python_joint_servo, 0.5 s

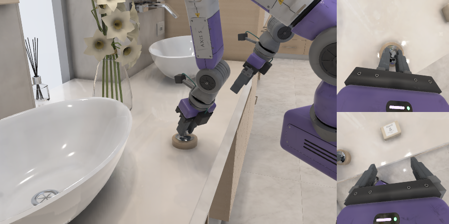R joints -31 49 -17 112 129 2 34, 499 25 129, 40 28 -87, 57 -82 0, 94. L joints 22 42 -3 133 8 -31 148, 420 280 48, 50 5 -86, 10 -99 0, 21. Torso joints 236. Camera -338 708 465, 83 -41 -38, -44 -90 0
right.servo_j([-0.541, 0.857, -0.295, 1.960, 2.251, 0.041, 0.598])
right.gripper.move(0.094)
left.servo_j([0.378, 0.725, -0.060, 2.315, 0.145, -0.549, 2.588])
left.gripper.move(0.021)
torso.move(0.236)

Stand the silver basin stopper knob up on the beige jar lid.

left.servo_j([0.376, 0.729, -0.062, 2.311, 0.148, -0.542, 2.587])
left.gripper.move(0.047)
